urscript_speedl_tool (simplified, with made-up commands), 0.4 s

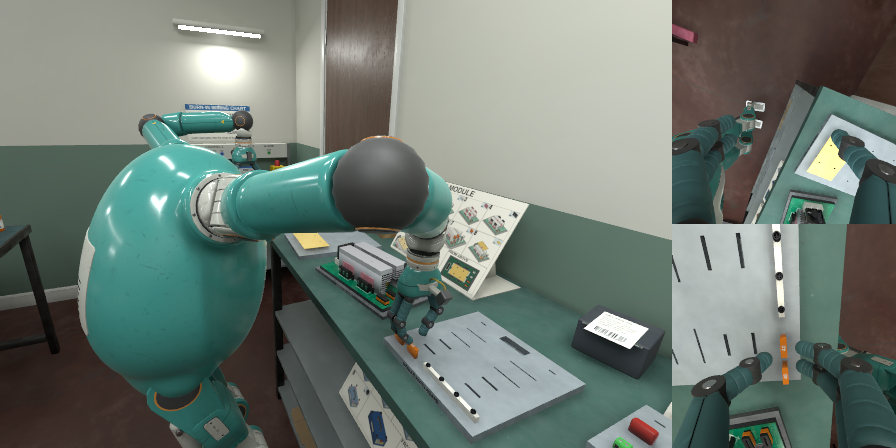R 168 409 571, 0 100 0, -92 0 -40, 25, tips 0 -22 145, 12 20 146, -12 21 147. L -327 262 1216, -1 100 -1, 73 1 68, 105, tips 0 62 145, 12 -61 147, -12 -61 147. Base. Camera 482, 1 31 95, 100 -2 0

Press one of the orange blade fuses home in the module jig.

right: speedl(in_tool([-0.001, 0.000, 0.018, 0.01, -0.01, 0.01]), a=5)
right: rq_move(210)
right: set_thumb([0.000, 0.008, -0.001])
right: set_index([0.000, -0.006, -0.001])
right: set_middle([0.000, -0.010, -0.004])
left: speedl(in_tool([0.000, 0.000, 0.000, 0.00, 0.00, 0.00]), a=5)
left: rq_move(41)
left: set_thumb([0.000, 0.000, 0.000])
left: set_index([0.000, 0.000, 0.000])
left: set_middle([0.000, 0.000, 0.000])
set_base([0.000, 0.000, 0.000])
